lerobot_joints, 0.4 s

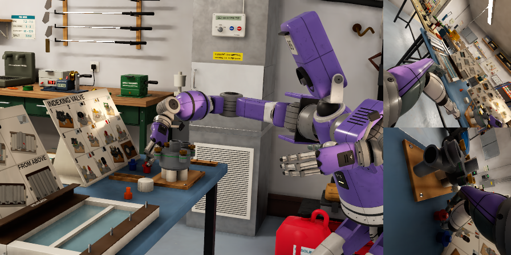R joints 130 72 -95 88 119 -51 -85, 600 -342 920, 51 -9 -86, 17 99 0, 16, tips 15 25 124, 15 69 125, 6 43 74, -10 40 66. L joints -7 61 66 133 107 -47 74, 421 284 1081, 33 -93 -18, -92 -36 17, 96, tips 15 12 123, 21 -106 124, 4 -106 125, -13 -107 122. Torso joints 316. Base. Camera 1173 1318 1373, -40 -90 -18, -92 40 3
{"right_j1.pos": 129.7, "right_j2.pos": 71.6, "right_j3.pos": -95.4, "right_j4.pos": 87.5, "right_j5.pos": 119.4, "right_j6.pos": -51.2, "right_j7.pos": -84.8, "right_grip.pos": 17, "right_thumb_x.pos": 15.1, "right_thumb_y.pos": 24.8, "right_thumb_z.pos": 124.2, "right_index_x.pos": 15.4, "right_index_y.pos": 69.0, "right_index_z.pos": 125.3, "right_middle_x.pos": 5.9, "right_middle_y.pos": 43.2, "right_middle_z.pos": 74.4, "right_ring_x.pos": -10.2, "right_ring_y.pos": 40.5, "right_ring_z.pos": 65.9, "left_j1.pos": -6.6, "left_j2.pos": 60.9, "left_j3.pos": 65.7, "left_j4.pos": 132.8, "left_j5.pos": 107.1, "left_j6.pos": -46.5, "left_j7.pos": 74.3, "left_grip.pos": 100, "left_thumb_x.pos": 15.0, "left_thumb_y.pos": 12.0, "left_thumb_z.pos": 123.1, "left_index_x.pos": 21.1, "left_index_y.pos": -105.6, "left_index_z.pos": 124.2, "left_middle_x.pos": 4.0, "left_middle_y.pos": -106.2, "left_middle_z.pos": 125.3, "left_ring_x.pos": -12.6, "left_ring_y.pos": -106.9, "left_ring_z.pos": 121.5, "t1.pos": 316.0, "forward.pos": 0.0, "left.pos": 0.0, "turn_left.pos": 0.0}

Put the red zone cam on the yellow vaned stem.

{"right_j1.pos": 129.8, "right_j2.pos": 71.6, "right_j3.pos": -95.4, "right_j4.pos": 87.4, "right_j5.pos": 119.4, "right_j6.pos": -51.3, "right_j7.pos": -84.8, "right_grip.pos": 4, "right_thumb_x.pos": 15.1, "right_thumb_y.pos": 32.7, "right_thumb_z.pos": 123.3, "right_index_x.pos": 15.4, "right_index_y.pos": 62.0, "right_index_z.pos": 124.5, "right_middle_x.pos": 5.9, "right_middle_y.pos": 43.2, "right_middle_z.pos": 73.4, "right_ring_x.pos": -10.2, "right_ring_y.pos": 40.5, "right_ring_z.pos": 64.9, "left_j1.pos": -6.6, "left_j2.pos": 61.0, "left_j3.pos": 65.7, "left_j4.pos": 132.8, "left_j5.pos": 107.1, "left_j6.pos": -46.5, "left_j7.pos": 74.3, "left_grip.pos": 100, "left_thumb_x.pos": 15.0, "left_thumb_y.pos": 12.0, "left_thumb_z.pos": 123.1, "left_index_x.pos": 21.1, "left_index_y.pos": -105.6, "left_index_z.pos": 124.2, "left_middle_x.pos": 4.0, "left_middle_y.pos": -106.2, "left_middle_z.pos": 125.3, "left_ring_x.pos": -12.6, "left_ring_y.pos": -106.9, "left_ring_z.pos": 121.5, "t1.pos": 316.0, "forward.pos": 0.1, "left.pos": 0.1, "turn_left.pos": 0.0}
